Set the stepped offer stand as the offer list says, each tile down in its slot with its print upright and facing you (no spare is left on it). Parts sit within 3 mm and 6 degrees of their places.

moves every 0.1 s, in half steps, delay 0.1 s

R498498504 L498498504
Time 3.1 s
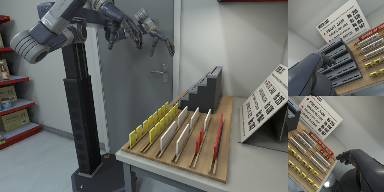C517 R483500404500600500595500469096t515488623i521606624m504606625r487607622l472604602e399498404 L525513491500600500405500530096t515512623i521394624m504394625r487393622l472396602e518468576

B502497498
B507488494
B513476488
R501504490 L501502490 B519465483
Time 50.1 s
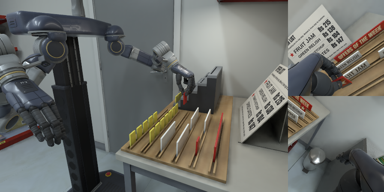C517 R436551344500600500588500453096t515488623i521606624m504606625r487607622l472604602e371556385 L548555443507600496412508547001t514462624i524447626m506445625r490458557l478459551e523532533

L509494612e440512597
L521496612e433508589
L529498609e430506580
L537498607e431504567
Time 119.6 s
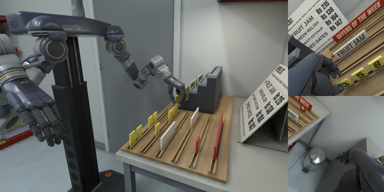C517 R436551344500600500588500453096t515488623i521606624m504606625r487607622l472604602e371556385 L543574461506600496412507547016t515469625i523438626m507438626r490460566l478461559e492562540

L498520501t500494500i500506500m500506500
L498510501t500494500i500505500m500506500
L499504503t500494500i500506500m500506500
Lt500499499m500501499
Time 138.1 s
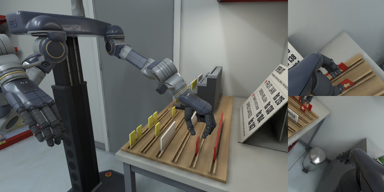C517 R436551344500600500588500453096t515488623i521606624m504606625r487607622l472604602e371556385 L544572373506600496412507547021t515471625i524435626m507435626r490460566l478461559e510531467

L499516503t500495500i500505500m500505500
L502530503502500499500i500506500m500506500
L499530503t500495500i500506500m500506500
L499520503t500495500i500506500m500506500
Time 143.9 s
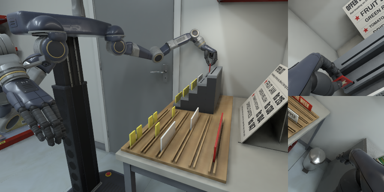C517 R436551344500600500588500453096t515488623i521606624m504606625r487607622l472604602e371556385 L616535543507600496411508546001t515463625i524446626m507446626r490457556l478458551e520516550

L494498499500500496500
L494500499
L497502499
L497504499
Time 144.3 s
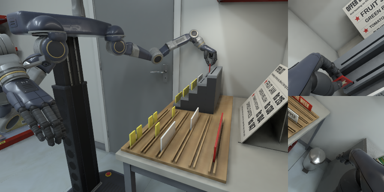C517 R436551344500600500588500453096t515488623i521606624m504606625r487607622l472604602e371556385 L615535543509599496412510545001t515463625i524446626m507446626r490457556l478458551e519518551

L497506499
L497506499
L497508499
L497508499
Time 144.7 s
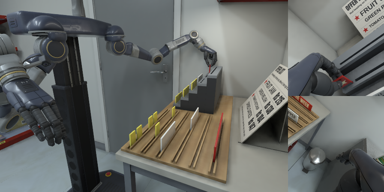C517 R436551344500600500588500453096t515488623i521606624m504606625r487607622l472604602e371556385 L615537543509600495412510545001t515463625i524446626m507446626r490457556l478458551e519519551

L497508499
L497508499
L497508502
L497506502
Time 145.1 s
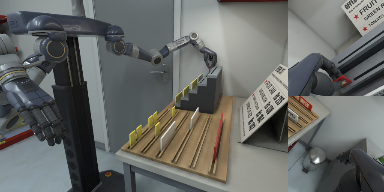C517 R436551344500600500588500453096t515488623i521606624m504606625r487607622l472604602e371556385 L615539542509600495412510546001t515463625i524446626m507446626r490457556l478458551e519521551

hold
hold
hold
Lt501494498i499503499m499503498
L497496499t501500500i500501500m500501500
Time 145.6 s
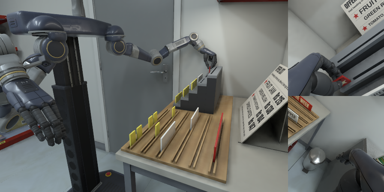C517 R436551344500600500588500453096t515488623i521606624m504606625r487607622l472604602e371556385 L615540543509600495412510546002t515463625i524446626m507446626r490457556l478458551e519521551

L497496499498502497500t500501500i500498500m500499500
L496496500497502495500t500502500i500497500m500497500
L497496502497500495500t500503500i500496500m500496500
L496490500496498493500t500507500i500491500m500491500r500501502l500501501
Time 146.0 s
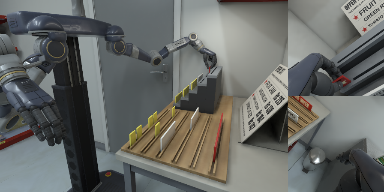C517 R436551344500600500588500453096t515488623i521606624m504606625r487607622l472604602e371556385 L615540543511599494412513546006t515465625i524444626m507444626r490457556l478458551e518522551

L492474495i500491499m500491499r500504504l501502505
L490462488i500494499m500494499r500501505l500501503
L477460463t500501500r500501503l501501505
L461470435501502502500r500499504l500501504
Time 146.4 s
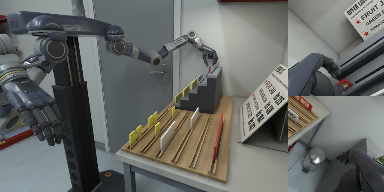C517 R436551344500600500588500453096t515488623i521606624m504606625r487607622l472604602e371556385 L614534541514599493412516545022t515471625i524435625m507435625r490459560l478460555e518523552

L450484418m499501500e487532499
L445494409r500499503e486536497
L441500407501500502500i500501500r500500502l501500501
L443500406
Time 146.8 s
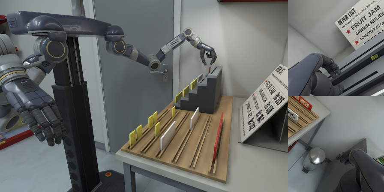C517 R436551344500600500588500453096t515488623i521606624m504606625r487607622l472604602e371556385 L603531522513599493412515546021t515471625i524435625m506435625r490458564l478461558e515529551

L445498405499502503500r500501501
L443498406
L443498406499500503500r500501501e505514478
L444500408e509508477
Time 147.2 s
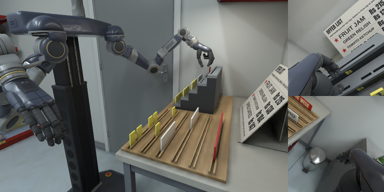C517 R436551344500600500588500453096t515488623i521606624m504606625r487607622l472604602e371556385 L591531501512599494412514546021t515471625i524436625m506436625r490459565l479461559e514536547

L444500408502502503500
L444498408
L443498406
L444502408499500503500
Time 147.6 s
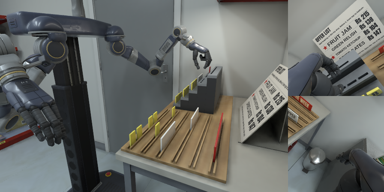C517 R436551344500600500588500453096t515488623i521606624m504606625r487607622l472604602e371556385 L579531481511599495412512546021t515471625i524436625m506436625r490460566l479461559e517538540

L447510408e517498456
L450520409e514500455
L453534411501502502500e508510452
L460548414e501518452
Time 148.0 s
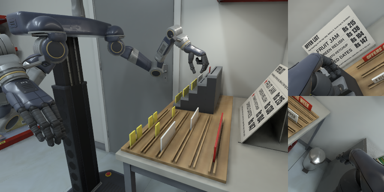C517 R436551344500600500588500453096t515488623i521606624m504606625r487607622l472604602e371556385 L568535460509599495412510546021t515471625i524436625m506436625r490460566l479461559e520538531

L469560420e492524458
L474572429499500503500e486530464
L478582436e481534467
L483586440e479534471
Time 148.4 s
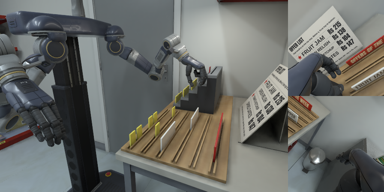C517 R436551344500600500588500453096t515488623i521606624m504606625r487607622l472604602e371556385 L561549443507600495412509547021t515471625i524436625m506436625r490460566l479461559e519543521

L486584445500502500500
L487578454
L490562469501500502500
L495544484
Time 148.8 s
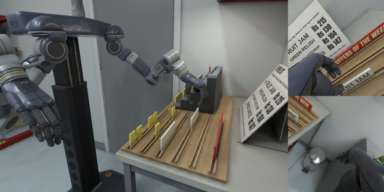C517 R436551344500600500588500453096t515488623i521606624m504606625r487607622l472604602e371556385 L558567431507600496412508548021t515471625i524436625m506436625r490460566l479461559e514550516

L500524496
hold
hold
hold
hold
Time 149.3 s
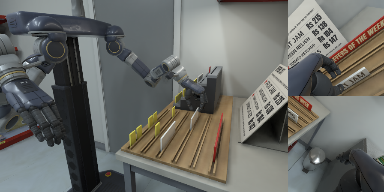C517 R436551344500600500588500453096t515488623i521606624m504606625r487607622l472604602e371556385 L558572429506600497412507547021t515471625i524436625m506436625r490460566l479461559e513552514

hold
L499498503
L500498504
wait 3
L500514500t500493499i500504500m500505500
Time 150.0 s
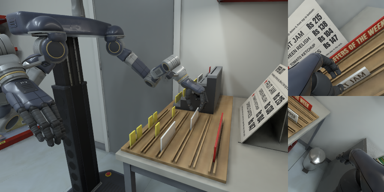C517 R436551344500600500588500453096t515488623i521606624m504606625r487607622l472604602e371556385 L558572430506600497412507547021t515471625i524436625m506436625r490460566l479461559e513552514

L500530500
L498530501t500494500i500504500m500505500
L499522503t500496500i500505500m500505500e495504508
Lt500496500m500505500
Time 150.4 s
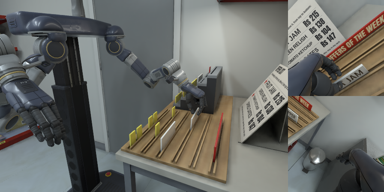C517 R436551344500600500588500453096t515488623i521606624m504606625r487607622l472604602e371556385 L558577429506600496412507547009t515465624i524440625m506441625r490460566l479461559e511554515

Lt500495500i500505500m500505500
Lt500499500i500505500m500501500
Lt500501500i499505500
Lt501494498i499501499m500503498
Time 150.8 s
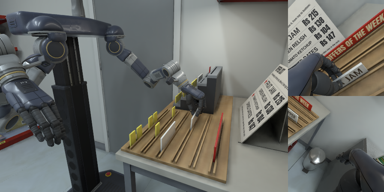C517 R436551344500600500588500453096t515488623i521606624m504606625r487607622l472604602e371556385 L559578429506600496412507547004t515464625i525445626m506444626r490460566l479461559e511554515

Lt501488496i499502498m500505498r500500498l500500498
L499496503t501485495i499503498m500506498r500500497
L499474503t501487496i499505498l501500497
L499448503t501488496m500506497r500500497
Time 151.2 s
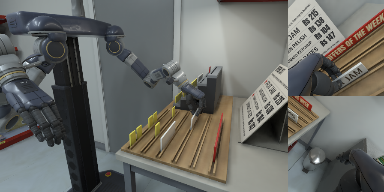C517 R436551344500600500588500453096t515488623i521606624m504606625r487607622l472604602e371556385 L559577430506600497412507547002t515461624i524445625m506445626r490460564l479461557e511554515

L500420507r500500497l501500498
L501398513r500500497l500500498
L502392522499500498500e538452497
L503396531498500497500m499506497r500500497l500500498e535452506
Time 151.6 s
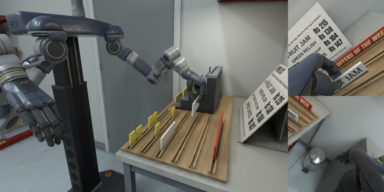C517 R436551344500600500588500453096t515488623i521606624m504606625r487607622l472604602e371556385 L559559431507600496412508547002t515461624i524445625m507445625r491460560l479460554e516548514

L504400540500500496500e530454510
L507404548500500496500e526456512
L517416560r499499499l500499499e519464523
L525432574500500496500e512472537
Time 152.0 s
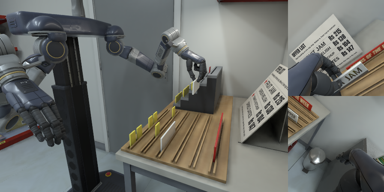C517 R436551344500600500588500453096t515488623i521606624m504606625r487607622l472604602e371556385 L561537440510599495413511547002t515461624i524445625m507445625r491460558l479460553e523538516

L536450586
L541466592500500496500r500499499l500499499
L544480595
L545490597500500496500
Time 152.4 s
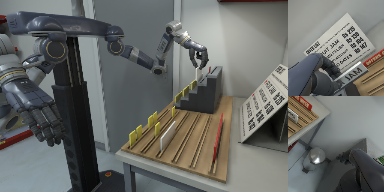C517 R436551344500600500588500453096t515488623i521606624m504606625r487607622l472604602e371556385 L569527459513599495413514547002t515461624i524445625m507445625r490459557l478459552e524535526

L547496598498498494500r500498499e476510555
L548500595e475508554
L548504595500500496500e475508547
L548504595500500496500
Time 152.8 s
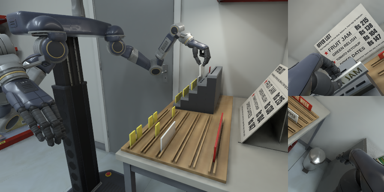C517 R436551344500600500588500453096t515488623i521606624m504606625r487607622l472604602e371556385 L580527480516599494413517547002t515461624i524445625m507445625r490457556l478459551e519537538

L548504595498498494500
L547506593
L547506593500500496500
L547506593498500494500
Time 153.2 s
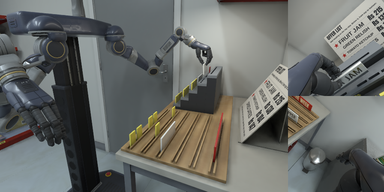C517 R436551344500600500588500453096t515488623i521606624m504606625r487607622l472604602e371556385 L591529500519598494414520546002t515461624i524445625m507445625r490457556l478459551e514538545

L545510590498500494500e488492526
L540512581500498496500
L526516559500498496500
L515520535500500496500
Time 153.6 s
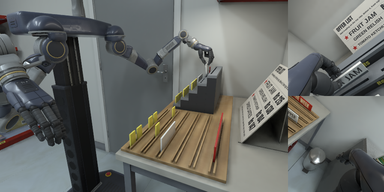C517 R436551344500600500588500453096t515488623i521606624m504606625r487607622l472604602e371556385 L601531519523597493414523545002t515461624i524445625m507445625r490457556l478459551e511537550

L507512515500500496500
L499502503
hold
hold
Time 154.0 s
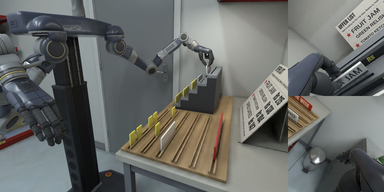C517 R436551344500600500588500453096t515488623i521606624m504606625r487607622l472604602e371556385 L603534522525597492415526546002t515461624i524445625m507445625r490457556l478459551e510539551

hold
hold
hold
L496498498
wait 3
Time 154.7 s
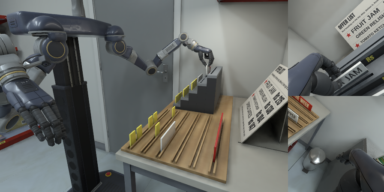C517 R436551344500600500588500453096t515488623i521606624m504606625r487607622l472604602e371556385 L602534521525597492415526546002t515461624i524445625m507445625r490457556l478459551e510539551

L496500500502502499500
L494504502504506495500
L494506502504506495500
L496504500502504496500
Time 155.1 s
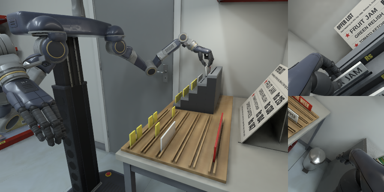C517 R436551344500600500588500453096t515488623i521606624m504606625r487607622l472604602e371556385 L602535521527596494416526548002t515461624i524445625m507445625r490457556l478459551e509540551

L497504499
L497506499500500500500
L496506500
L492504503
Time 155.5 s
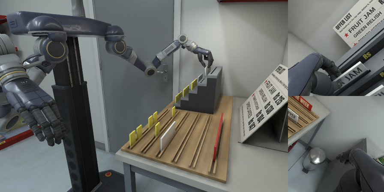C517 R436551344500600500588500453096t515488623i521606624m504606625r487607622l472604602e371556385 L602536521527596494417527549002t515461624i524445625m507445625r490457556l478459551e508541551

L493502500502500503500t501489496m499507496
L497502495505500508500
L501502490505500511500
L505504492504498514500
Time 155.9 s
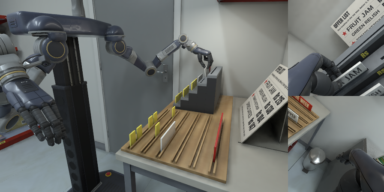C517 R436551344500600500588500453096t515488623i521606624m504606625r487607622l472604602e371556385 L601537521523597496416522550002t515462624i524445625m506446625r490457556l478459551e509540551

L508504497502498515500
L507506500501500513500
L507506503500500512500
L504506502499500510500
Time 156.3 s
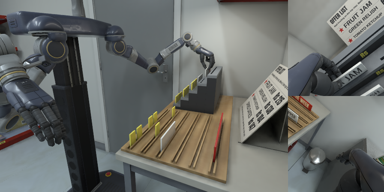C517 R436551344500600500588500453096t515488623i521606624m504606625r487607622l472604602e371556385 L602539520513599498414512550002t515462624i524445625m506446625r490457556l478459551e513535550

L501506502
L498506501
hold
hold
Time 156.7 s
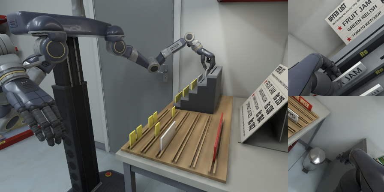C517 R436551344500600500588500453096t515488623i521606624m504606625r487607622l472604602e371556385 L603540520509600497414510550002t515462624i524445625m506446625r490457556l478459551e514534549

Lt500491497i499503499m500505498
L498498501t500497499i500501499m500502499
L498498501499500498500t500501500i500499500m500499500
L497496502497500495500t500502500i500498500m500498500
L497494502496500493500t500503500i500497500m500497500
L494490502496500493500t500504500i500496500m500496500
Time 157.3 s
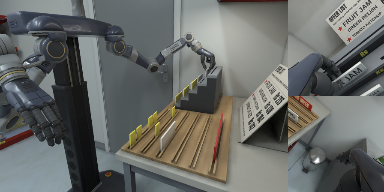C517 R436551344500600500588500453096t515488623i521606624m504606625r487607622l472604602e371556385 L603540520511599496414511550005t515464624i524443625m506444625r490457556l478459551e513535549

L491476496t500507500i500493500m500493500r500500503l500501501
L485462488m500494500r500501504l500502505
L465460467m500496500r500502507l500501504e502492503
L443470446l500501503e495506503
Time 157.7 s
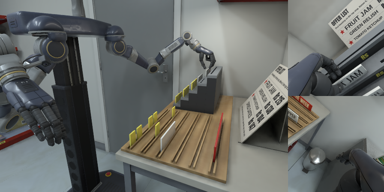C517 R436551344500600500588500453096t515488623i521606624m504606625r487607622l472604602e371556385 L601535519514599495414515549018t515470624i524437625m506437625r490458559l478460553e513535550

L427484433501500502500r500500503l500500502
L420494425r500500502
L418500422499500503500r500500502l501500502
L418500422
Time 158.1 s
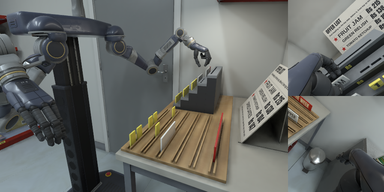C517 R436551344500600500588500453096t515488623i521606624m504606625r487607622l472604602e371556385 L587531506514599495414514549021t515471624i524436625m506436625r490459564l478460557e511539549

L418500422500500504500r500501501l500500502e503512482
L419500424r500501501l500500502e506506480
L419502424e511506472
L419506424499500503500e513506468
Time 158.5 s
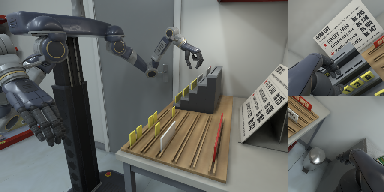C517 R436551344500600500588500453096t515488623i521606624m504606625r487607622l472604602e371556385 L569531488512599495414513549021t515471624i524436625m506436625r490460566l478461559e511542545

L419514424
L420522425499500503500
L422532429500500504500
L425540429
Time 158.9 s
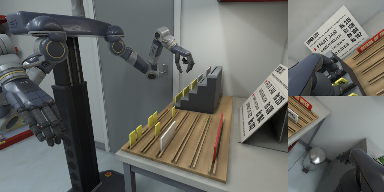C517 R436551344500600500588500453096t515488623i521606624m504606625r487607622l472604602e371556385 L552535471511599495413512548021t515471624i524436625m506436625r490460566l478461560e513545537

L427548433e495522458
L428552434499498503500e492522460
L429556436e488526458
L432560437501500502500e485528457
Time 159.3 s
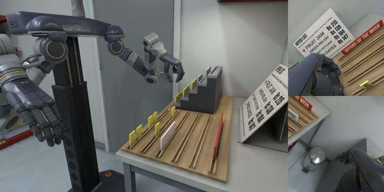C517 R436551344500600500588500453096t515488623i521606624m504606625r487607622l472604602e371556385 L536545456509599496413510548021t515471624i524436625m506436625r490460566l478461560e512550527

L434564440e480528461
L435566442499500503500e477528463
L439564444e478526464
L445560450e478522469
